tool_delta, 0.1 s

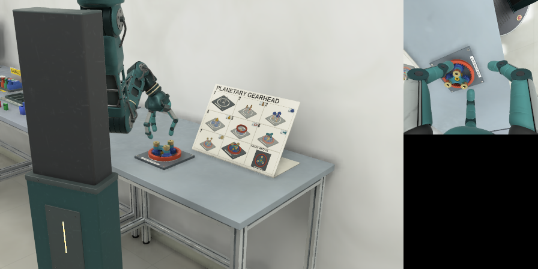R -161 595 1677, 0 100 1, -100 0 8, 75, tips 0 -46 152, 40 23 152, -39 23 152. Base. Camera 745, 0 34 94, 100 -1 0

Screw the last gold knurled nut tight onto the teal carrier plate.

R502501498500501498499t500500500i500500500m500500500 B500500500
